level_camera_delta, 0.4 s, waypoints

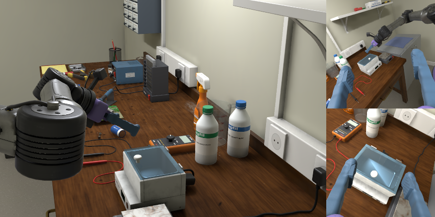R -101 377 923, 65 59 48, 60 0 -80, 80. L -617 180 1059, 87 11 -48, -48 -1 -88, 100. Camera 1418, 0 34 94, 100 0 0

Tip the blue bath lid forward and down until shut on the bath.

R493487494500496500500 L500500500
